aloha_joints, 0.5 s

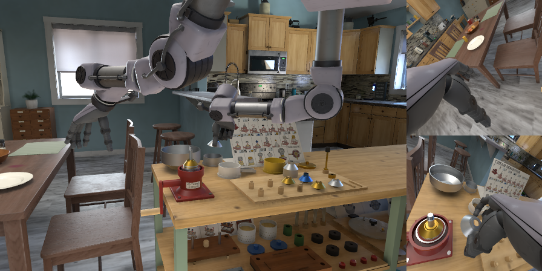R joints -7 7 95 -27 -73 85, 411 -402 995, 16 7 -98, 25 -97 -2, 28, tips 16 17 109, 24 76 110, 5 44 67, -12 42 59, -27 39 55. L joints 34 -19 55 157 54 -167, 641 -27 1046, 0 0 -100, -100 0 0, 96, tips 15 12 123, 26 -105 124, 5 -106 125, -16 -106 122, -40 -102 103. Torso joints 712. Base. Camera -34 564 1241, 45 -87 -19, -89 -46 0
[0.587, -0.325, 0.957, 2.734, 0.936, -2.911, 1.00, 0.015, 0.012, 0.123, 0.026, -0.105, 0.124, 0.005, -0.106, 0.125, -0.016, -0.106, 0.122, -0.040, -0.102, 0.103, -0.116, 0.122, 1.659, -0.471, -1.273, 1.492, 0.29, 0.016, 0.017, 0.109, 0.024, 0.076, 0.110, 0.005, 0.044, 0.067, -0.012, 0.042, 0.059, -0.027, 0.039, 0.055, 0.712, 0.000, 0.000, 0.000]

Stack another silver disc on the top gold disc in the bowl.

[0.586, -0.325, 0.958, 2.735, 0.936, -2.911, 1.00, 0.015, 0.012, 0.123, 0.026, -0.105, 0.124, 0.005, -0.106, 0.125, -0.016, -0.106, 0.122, -0.040, -0.102, 0.103, 0.116, 0.003, 1.417, -0.584, -1.231, 1.508, 0.26, 0.015, 0.019, 0.110, 0.024, 0.073, 0.110, 0.005, 0.044, 0.067, -0.011, 0.042, 0.059, -0.027, 0.039, 0.055, 0.712, 0.000, 0.000, 0.000]
